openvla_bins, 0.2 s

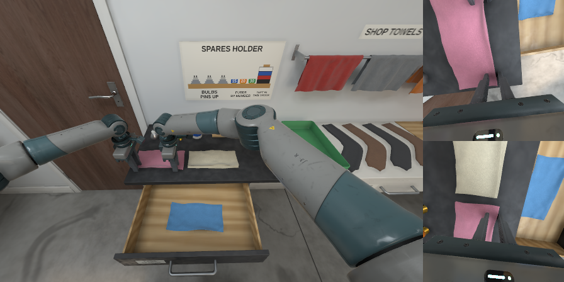R -173 122 787, 0 70 71, 0 71 -70, 26. L -360 123 785, 0 70 72, 0 72 -70, 26. Base. Head 0 42. Camera 1433, 0 -74 -67

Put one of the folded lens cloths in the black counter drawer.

128 128 128 128 128 128 52 128 128 129 128 128 128 52 128 128 128 128 128
